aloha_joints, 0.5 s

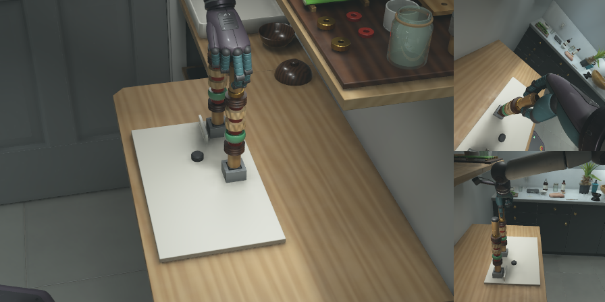R joints -49 54 -47 67 0 64 83, 648 148 262, 0 0 -100, 44 -90 0, 21, tips 15 27 125, 25 63 126, 7 63 125, -10 43 56, -22 42 51. Torso joints 766. Base. Camera 815 -1092 1061, -12 78 -62, 99 15 1
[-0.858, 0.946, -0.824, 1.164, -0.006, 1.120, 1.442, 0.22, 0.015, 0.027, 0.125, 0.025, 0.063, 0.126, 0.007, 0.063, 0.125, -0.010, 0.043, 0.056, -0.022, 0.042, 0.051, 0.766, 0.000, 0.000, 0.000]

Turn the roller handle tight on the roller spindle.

[-0.669, 0.657, -0.505, 1.508, -0.086, 0.490, 0.667, 0.40, 0.016, 0.020, 0.125, 0.024, 0.073, 0.126, 0.007, 0.073, 0.125, -0.010, 0.040, 0.061, -0.021, 0.040, 0.056, 0.766, 0.000, 0.000, 0.000]
